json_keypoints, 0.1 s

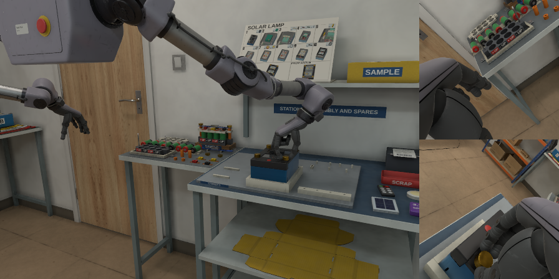R 462 -491 130, 0 0 -100, -31 95 0, 19, tips 15 31 124, 22 66 125, 5 65 125, -11 40 66, -27 37 59. L 275 360 179, 0 0 -100, -100 0 0, 96, tips 15 12 123, 26 -105 124, 5 -106 125, -16 -106 122, -40 -102 103. Base. Camera -596 -771 451, 85 47 -23, 48 -88 -3
{"right": {"points": [461.4, -491.1, 250.1, 468.0, -509.4, 130.0, 455.9, -471.9, 130.1], "thumb": [14.7, 30.9, 124.2], "index": [22.1, 65.8, 125.3], "middle": [5.0, 64.9, 124.9], "ring": [-11.3, 39.8, 65.6], "little": [-27.0, 37.4, 59.2]}, "left": {"points": [275.0, 360.1, 298.5, 217.1, 360.2, 178.5, 333.1, 360.2, 178.6], "thumb": [15.0, 12.0, 123.1], "index": [25.9, -105.4, 124.4], "middle": [5.0, -106.2, 125.3], "ring": [-16.1, -106.4, 121.7], "little": [-39.7, -102.0, 103.2]}, "base": [0.0, 0.0, 0.000]}

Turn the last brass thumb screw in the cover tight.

{"right": {"points": [460.5, -490.1, 249.7, 459.7, -509.6, 129.8, 461.7, -471.9, 129.6], "thumb": [14.7, 34.5, 124.2], "index": [22.2, 66.9, 125.3], "middle": [5.0, 66.6, 124.9], "ring": [-11.3, 39.9, 65.6], "little": [-27.3, 37.5, 58.9]}, "left": {"points": [274.6, 359.8, 298.2, 216.5, 359.7, 178.2, 332.5, 359.8, 178.2], "thumb": [15.0, 11.9, 123.1]}, "base": [0.0, 0.2, 0.000]}
